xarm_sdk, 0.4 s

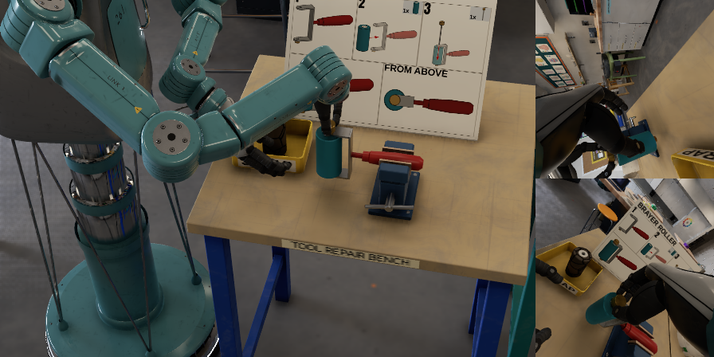R 510 -159 168, 0 -1 -100, 22 97 -1, 18, tips 15 30 124, 25 64 125, 6 63 125. L 406 -191 119, 72 24 -65, -31 95 0, 66, tips 15 -6 124, 21 -87 126, 4 -88 126. Base. Camera 494 -1429 1245, -6 72 -69, 100 4 -5
right.set_servo_cartesian([510.5, -158.8, 167.6, -179.5, 0.1, 167.0])
right.set_gripper_position(160)
right.move_thumb(15.4, 30.4, 123.9)
right.move_index(24.5, 64.1, 125.3)
right.move_middle(6.1, 62.8, 125.2)
left.set_servo_cartesian([406.0, -191.1, 119.3, -179.9, 49.5, -161.7])
left.set_gripper_position(587)
left.move_thumb(15.3, -6.1, 124.5)
left.move_index(21.1, -87.1, 125.8)
left.move_middle(3.6, -87.7, 125.9)
base.move(0.0, 0.0, 0.0)

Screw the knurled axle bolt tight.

right.set_servo_cartesian([510.9, -157.8, 167.6, -180.1, 0.0, 116.6])
right.set_gripper_position(24)
right.move_thumb(16.3, 46.4, 118.9)
right.move_index(23.0, 55.7, 123.3)
right.move_middle(5.6, 54.8, 122.0)
left.set_servo_cartesian([406.1, -191.3, 119.4, -179.9, 49.5, -161.7])
left.set_gripper_position(588)
left.move_thumb(15.4, -6.2, 124.5)
left.move_index(21.1, -88.0, 125.8)
left.move_middle(3.6, -87.9, 125.9)
base.move(0.1, -0.2, 0.0)
